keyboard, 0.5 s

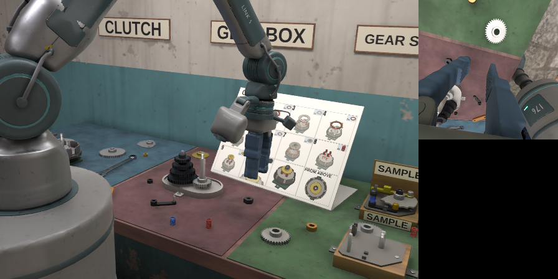R 110 356 903, -7 99 -8, -53 -11 -84, 36. Base. Camera 497, 1 29 96, 100 -2 0

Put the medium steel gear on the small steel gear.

> d39 f75 s60 k1 q1
